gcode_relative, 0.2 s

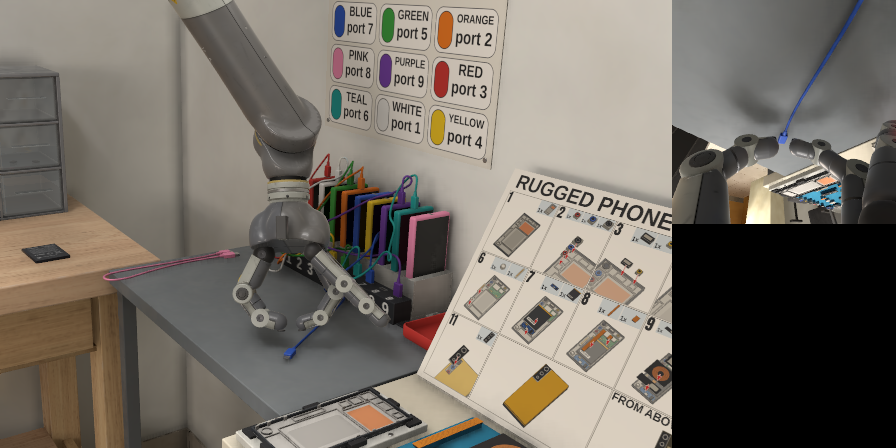R 510 -233 31, -26 -26 -93, 48 -87 11, 12, tips 0 -19 158, 30 123 159, 0 17 160, -30 125 157. Base. Camera -263 -810 473, 80 53 -29, 56 -83 4

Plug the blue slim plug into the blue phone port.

G91 G1 X-8.6 Y-5.1 Z9.5 A-3.4 B5.9 C-2.4 S11.3
